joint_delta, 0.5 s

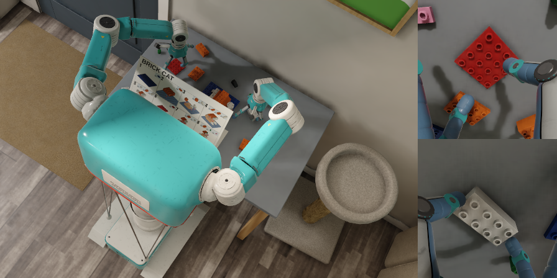R joints 97 28 -125 70 121 -48 -10, 534 -167 26, -1 -1 -100, 55 83 -1, 62, tips 0 -37 123, 96 0 108, 0 38 123, -93 0 111. L joints 69 46 -73 80 -100 78 129, 528 238 56, 0 0 -100, 16 99 0, 46, tips 0 30 123, 92 0 112, 0 -30 123, -96 0 108. Torso joints 391. Base. Camera -399 -320 1732, 38 13 -92, 55 -83 11

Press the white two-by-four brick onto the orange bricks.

R492495500494496504500480t500534485i494500505m500455475r503500502 L500500500500500500500499t500500500i504500496m500500500r500500500 B500500500
